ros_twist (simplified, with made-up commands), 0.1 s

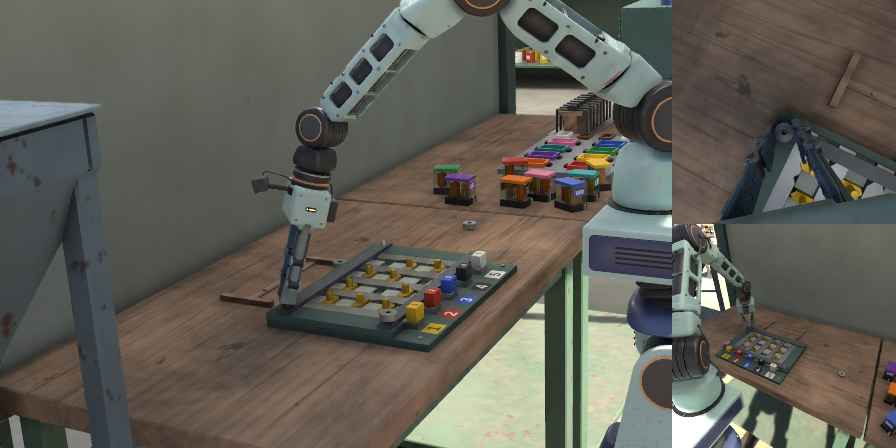R 573 269 947, 21 17 -96, 65 -76 0, 29. Base. Camera -335 1634 1539, 49 -83 -28, -87 -49 -6

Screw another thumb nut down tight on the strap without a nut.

twist: {linear: {x: -0.005, y: 0.003, z: -0.001}, angular: {x: -0.01, y: 0.01, z: -2.03}}
gripper: {position: 0.000}
cmd_vel: {linear: {x: 0.000, y: 0.000}, angular: {z: 0.00}}
